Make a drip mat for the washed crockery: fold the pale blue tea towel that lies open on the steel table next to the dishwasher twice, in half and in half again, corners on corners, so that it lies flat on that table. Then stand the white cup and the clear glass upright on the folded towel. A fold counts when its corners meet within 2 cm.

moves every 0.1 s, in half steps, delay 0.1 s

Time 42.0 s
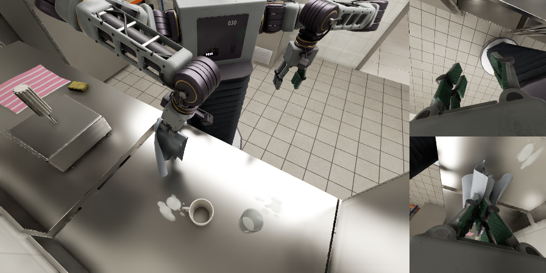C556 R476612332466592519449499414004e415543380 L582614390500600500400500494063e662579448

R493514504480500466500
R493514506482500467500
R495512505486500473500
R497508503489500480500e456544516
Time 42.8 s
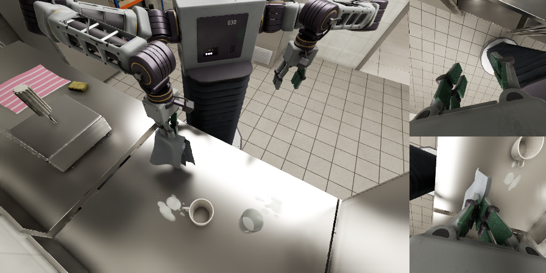C556 R474617332500600500449500414004e392557391 L582614390500600500400500494063e662578447

hold
hold
hold
hold
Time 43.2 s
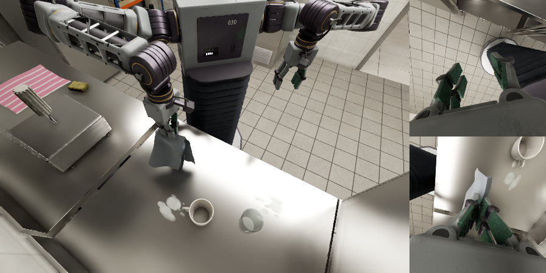C556 R474617332500600500449500414004e392557391 L582614390500600500400500494063e662578448

hold
hold
hold
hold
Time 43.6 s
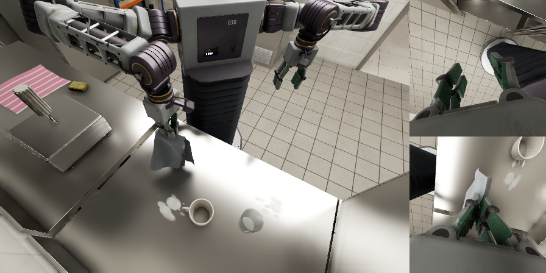C556 R474617332500600500449500414004e392557391 L582614390500600500400500494063e662578448

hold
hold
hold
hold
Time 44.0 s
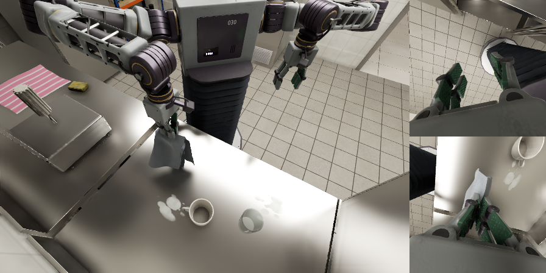C556 R474617332500600500449500414004e392557391 L582614390500600500400500494063e662578448

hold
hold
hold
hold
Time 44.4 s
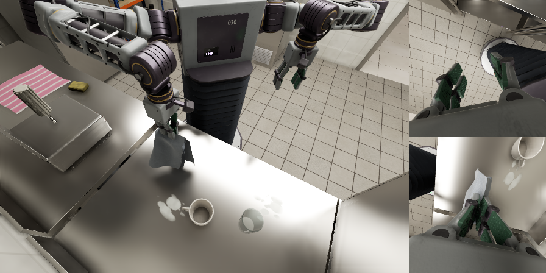C556 R474617332500600500449500414004e392557391 L582614390500600500400500494063e662578448

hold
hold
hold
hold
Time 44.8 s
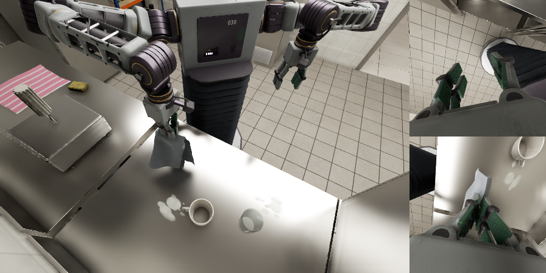C556 R474617332500600500449500414004e392557391 L582614390500600500400500494063e662578447

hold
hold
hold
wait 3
L498498502498502500497
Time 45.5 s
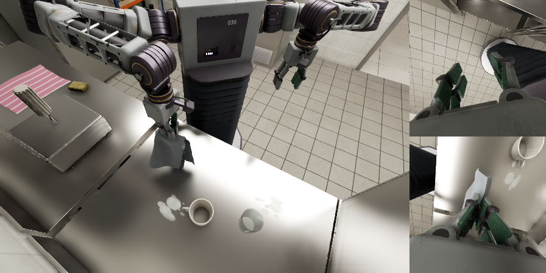C556 R474617332500600500449500414004e392557391 L582614390500600500400500494063e662578448

R503494505 L493500495495508505500
R508488510e503506493 L487504489492514512497
R514482515 L479508480487524517500
R516480517 L473512473483532522497
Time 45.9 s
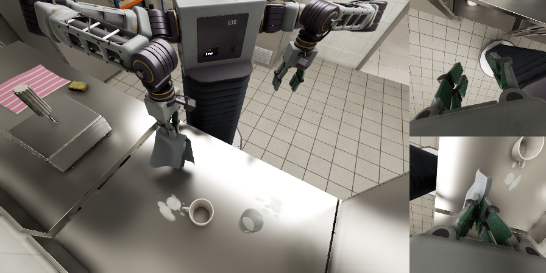C556 R476616333500600500449500414004e392558390 L580615388494600496400494502058e662579448

R517478519 L471512472481534527500
R517478519 L469512472481534527500
R519476520 L469512470479534527500
R519478518 L469514470479534527496
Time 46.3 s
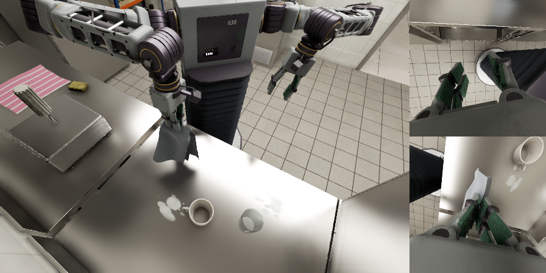C556 R479612337500600500449500414004e393556390 L574619381473595487407478528055e664584452

R517478519 L469514470479536527500
R515482519 L469512470479536527497
R514486517 L469510470481534527500
R514488517 L469512472481534527500
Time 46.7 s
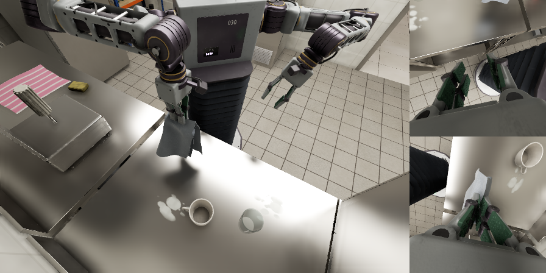C556 R483608340500600500449500414004e395554390 L567622374451586484424467555049e665589454

R514490515 L469512472479534527500
R514492515e510488498 L469512472479534527496
R514492515e510486500 L467512471479534527500e492526473
R512492516 L467514471481534527500
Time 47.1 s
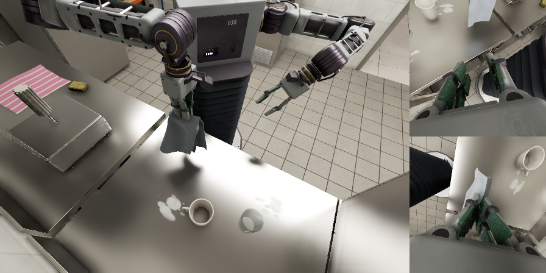C556 R486607343500600500449500414004e396552389 L560625367431572488448463577045e664595452

R512492516 L461520466481534525500
R514492515 L456524461481534525496
R514492515 L453528457481532525500
R512494516 L451530456481532525497
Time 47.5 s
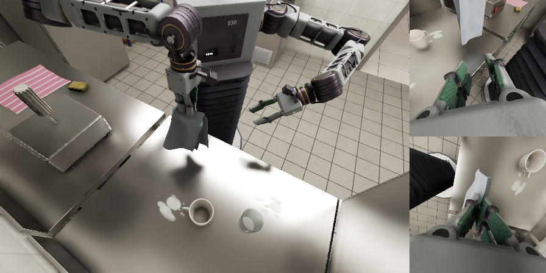C556 R489605346500600500449500414004e398550389 L552630359417556499477468592041e660603442

R509494514 L449532456481532525500
R506494509 L451530456481532525500e441554429
R503494505 L451532456481532525500e432550427
R501496504 L451532454481532525496
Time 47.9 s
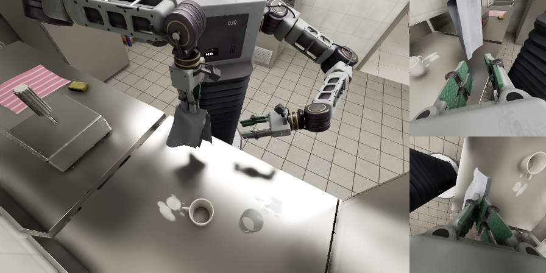C556 R491605348500600500449500414004e399549389 L541638349410540514506479598038e649616427

L451532456483530522500
L454528459483530522500
L462522468486524520500
L472516478489518515500
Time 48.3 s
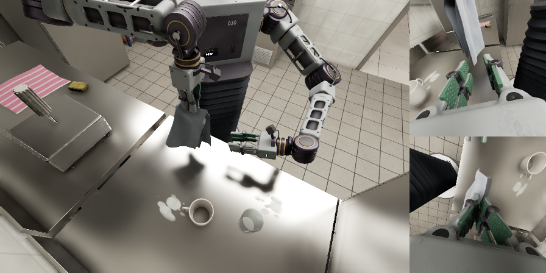C556 R491605348500600500449500414004e399549389 L531645339409527532531494595034e631626412

L485508489
L498500498496502501500
hold
L503496503
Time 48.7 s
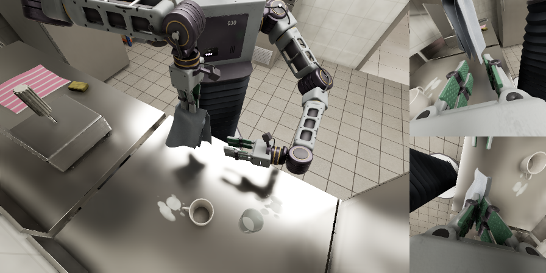C556 R491605348500600500449500414004e399549389 L528647336410524536537500593034e623628407

hold
hold
hold
hold
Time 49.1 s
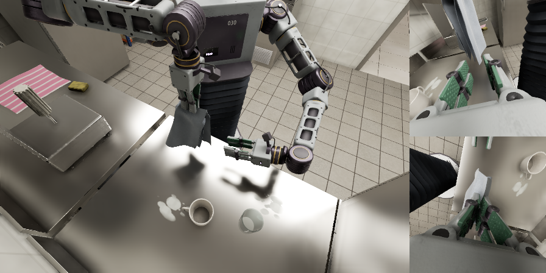C556 R491605348500600500449500414004e399549389 L528647336410524536537500593034e623628407

hold
hold
hold
hold
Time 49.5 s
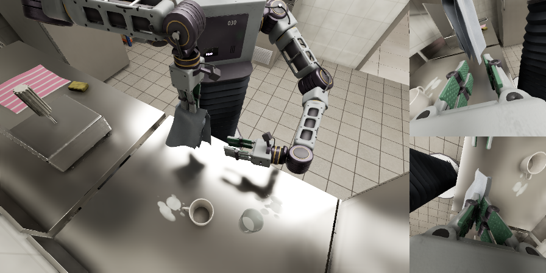C556 R491605348500600500449500414004e399549389 L528647336410524536537500593034e623628407

hold
hold
hold
hold
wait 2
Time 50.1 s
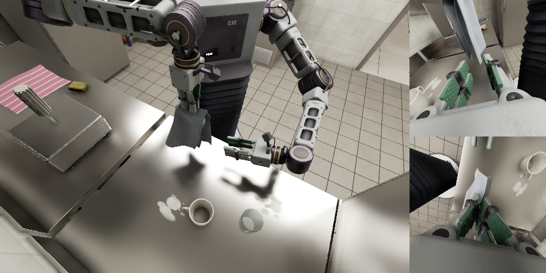C556 R491605348500600500449500414004e399549389 L528647336410524536537500593034e623628407

hold
hold
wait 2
L489498507503504503500
L476500510504508507500e472502484
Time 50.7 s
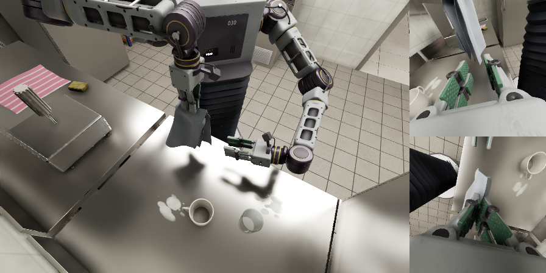C556 R491605348500600500449500414004e399549389 L528647336410524536537500593034e623628407

L464500514505512511500
L460500515505514511500
L459500518505514511500
L463500519504512509500
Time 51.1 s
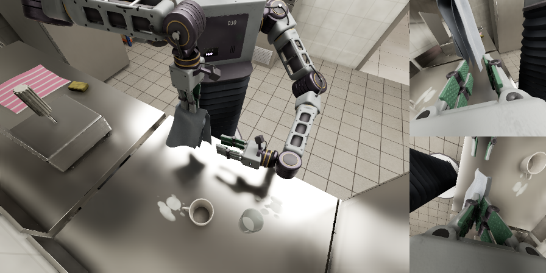C556 R491605348500600500449500414004e399549389 L520647339412516545546500589034e616630404

L468500520
L471500519
L473500518
L473502518
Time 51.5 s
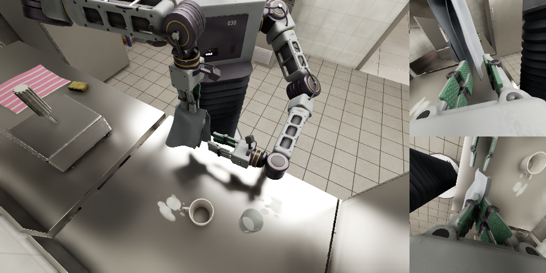C556 R491605348500600500449500414004e399549389 L513648342414512549549500587034e610632403

L477500517
L483500514e495498497
L492498508
hold
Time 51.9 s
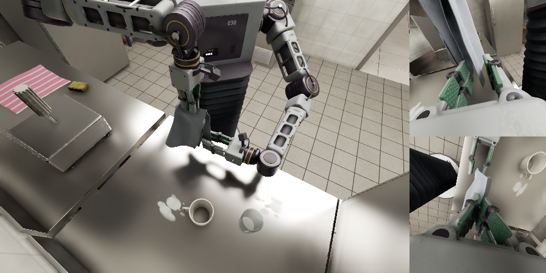C556 R491605348500600500449500414004e399549389 L508649345414512549549500587034e610633403

hold
L503496503500500500482
hold
hold
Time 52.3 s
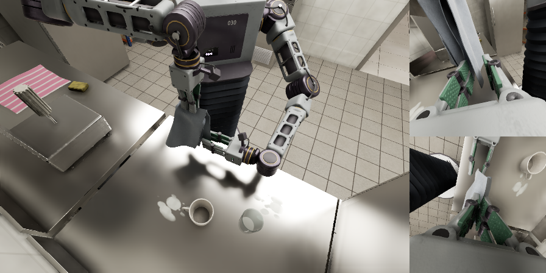C556 R491605348500600500449500414004e399549389 L508649345414512549549500587026e610633403

hold
L500498502500500500484
hold
hold
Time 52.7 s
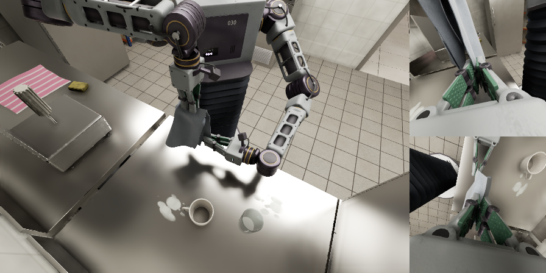C556 R491605348500600500449500414004e399549389 L508649345414512549549499587002e610633403

hold
hold
hold
hold
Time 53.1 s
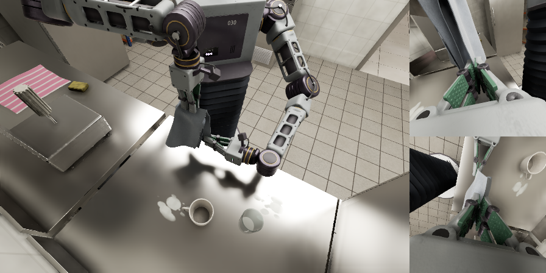C556 R491605348500600500449500414004e399549389 L508649345414512549549499587002e610633403

hold
hold
hold
hold
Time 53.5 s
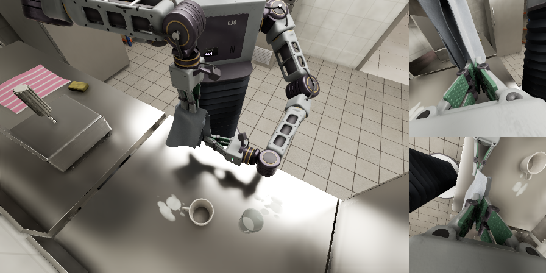C556 R491605348500600500449500414004e399549389 L508649345414512549549499587002e610633403

hold
hold
hold
L497496507
L492496508500500502500
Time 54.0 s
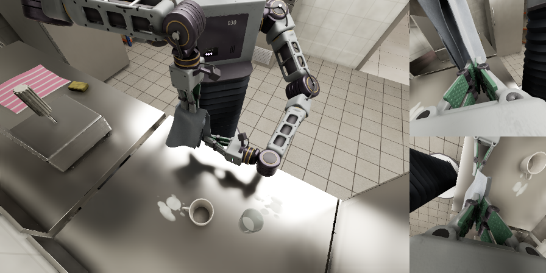C556 R491605348500600500449500414004e399549389 L508649345414512549549499587002e610633403

L486496511501500504500
L481496515501500504500
L477496515501500504500
L475496516
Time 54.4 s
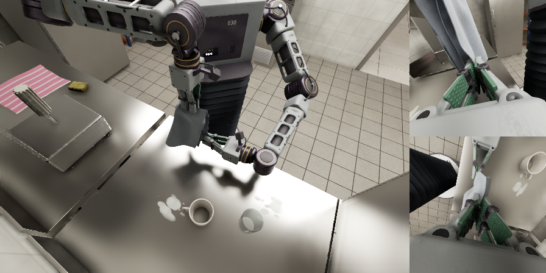C556 R491605348500600500449500414004e399549389 L505649347413510549549500587002e609635403

L477496517501500504500
L479496515501500504500
L484496512
L490496510500500502500
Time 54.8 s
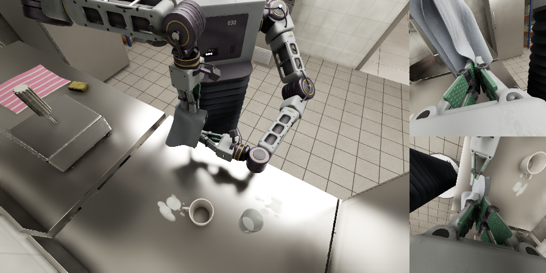C556 R491605348500600500449500414004e399549389 L499649349413508549549500587002e607637404

L495498507
hold
hold
hold
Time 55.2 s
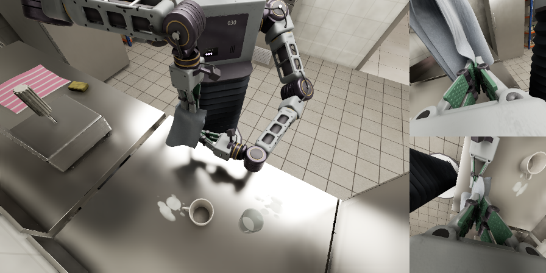C556 R491605348500600500449500414004e399549389 L498649350413507549549500587002e606638404

hold
hold
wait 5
R503498503 L501496504505492495500
R503500503 L501496504508484492500e529498512
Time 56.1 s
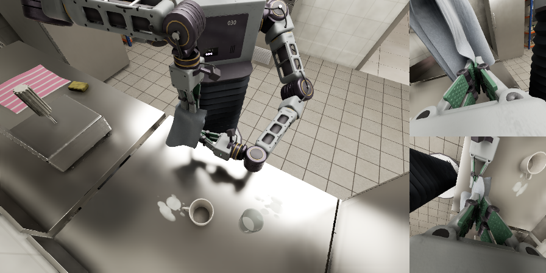C556 R491605348500600500449500414004e399549389 L498649350413507549549500587002e606638404

R503502503 L503496505512478489500
R500502502 L501496506513472487500
R500504502 L502498508515470484500
R500504502 L501496506515470484500
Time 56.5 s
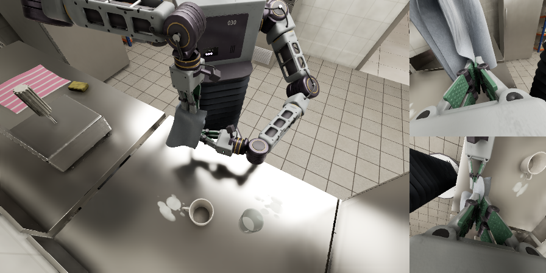C556 R491605348500600500449500414004e399549389 L497649351407511536535489593002e615637408

R500504502 L501496506515470484500e545482517
R502502502 L501498506515470484500
R503502503 L501498506515470486500
R503504503 L501498506515472486500
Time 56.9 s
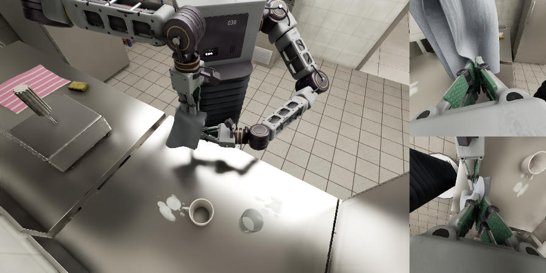C556 R491607348500600500449500414004e399550388 L497649352403519516511475596002e625634413

R500504502 L501498506515472484500e536452498
R500504502 L501498506515470484500
R500504502 L501498506513472485500
R502506502 L500500508513474483500
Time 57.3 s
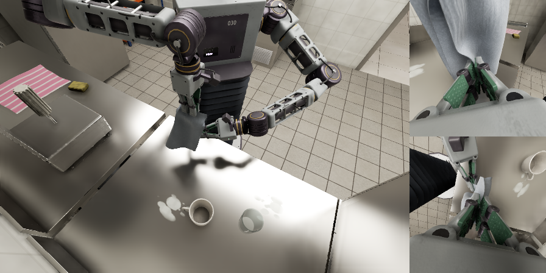C556 R491609348500600500449500414004e399551388 L497649352404529497486465592002e633625413

R500514502 L499510506512476481500
R500520502e503500495 L498516502512480479500e493412469
R500524500 L497520503512484479500e480420468
R500520500 L497518503510486479500e476416468
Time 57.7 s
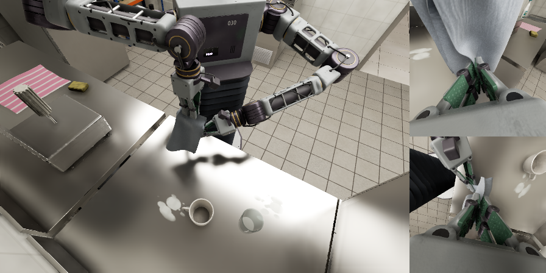C556 R491612348500600500449500414004e399551388 L497651353411542484466460585002e635606408

R500520500 L498518502508486482500e471416470
R498520500 L498518502510486481500e468430475
R500518500 L498516502510486481500e464444477
R500520502 L499518504510486479500e467470481
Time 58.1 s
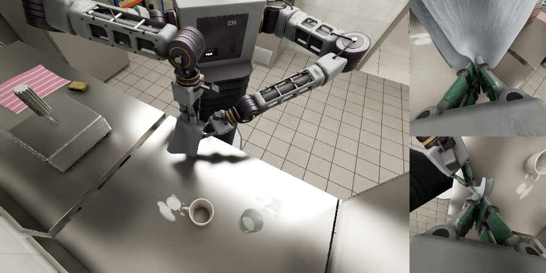C556 R491617347500600500449500414004e398552387 L496656353420555478452460578002e630589402

R499522496 L498518502510486479500e469486482
R492526483502500498500 L496518499513486477500
R485530471505500495500 L494514493516488472500
R477534462507500494500 L492512492520490471500
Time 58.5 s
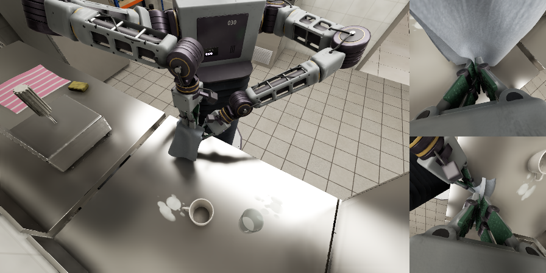C556 R490623345500600501449501414004e398554386 L496660352432569476438463570002e623583398

R474534459507500496500 L490510492520490471500
R476532458507500496500 L490508494520492471500
R476534458507500494500e498538484 L492506494519492473500
R476538458507502494500e500540482 L494504493514494478500
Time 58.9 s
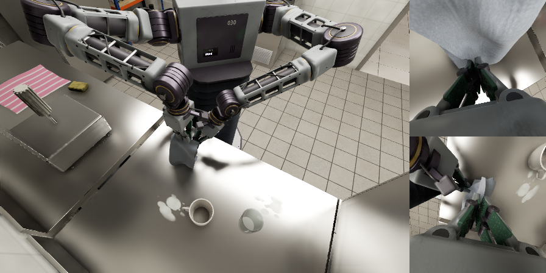C556 R484631336504600507449508414004e397560384 L494663350450585483426469560002e611578393

R476544458507502496500 L492502492510496481500
R478544458507500496500 L491500488508496482500
R476546458507500494500 L493502489507496484500
R476546458507500494500 L493500489505498485500
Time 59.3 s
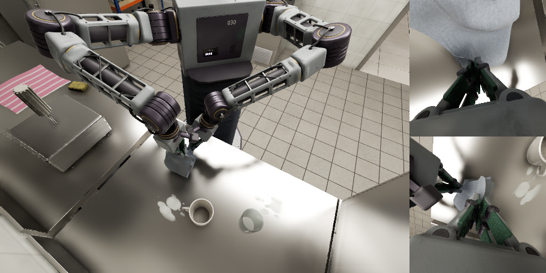C556 R479641326508599514449516415004e397567381 L492665347465593490420475554002e600577390

R477544460507500496500 L493500489505498485500
R479542460505500497500 L491500488505498487500
R479542460503500497500e522514479 L491500486504498489500e456502494
R479542462503500497500 L488500482502498491500
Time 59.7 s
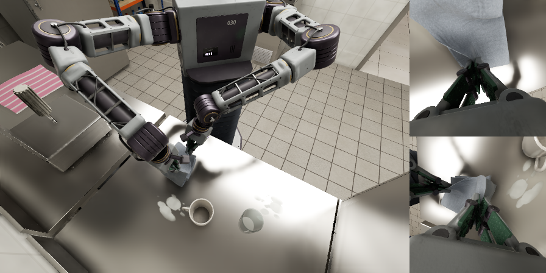C556 R473652316511597519450522416004e399572377 L490665344475597494416482552002e591577388

R480540466 L488498482500498492500
R480538466502500500500 L487498480501498494500
R480534466 L487498478501500494500
R482528465500500498500 L486500476501500494500
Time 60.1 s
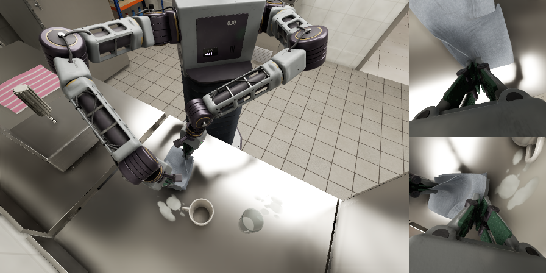C556 R468661308512597522451525417004e403576373 L487666340481598496415486550002e583578387

R482520467 L484500475501498494500
R480516468 L484498473501498494500
R481512471 L484498475501500494500
R486506476e525508482 L487498478
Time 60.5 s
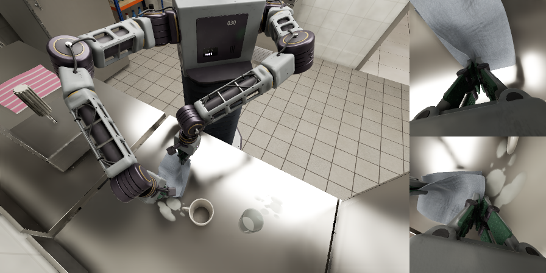C556 R464667300513597522451526417004e407580370 L483666334486599497414489550002e574581386

R493502485e521504485 L493498487
R497498495 L499496496
hold
hold
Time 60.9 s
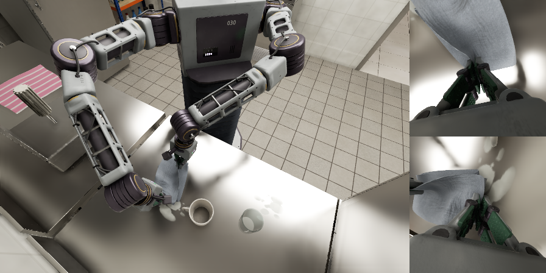C556 R461669296513597522451526417004e409580368 L481666330488599498414491550002e570583387

hold
R506484507504500499500 L505496505498500502500
R509470514506500499500 L512492508497500505500
R514454524507500496500 L519488512494500508500
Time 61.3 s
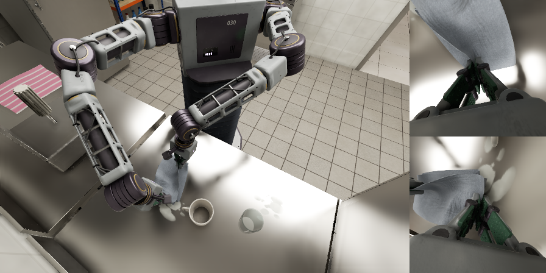C556 R462668296513596523451527417004e409580368 L482666330487599497414490550002e570583387

R518444533509500496500 L522486517492500510500e545484500
R519438539511500495500 L521486522493502514500e549484501
R521434540513500493500 L521484522491502516500
R524432544515500493500e499482504 L522484526490504519500
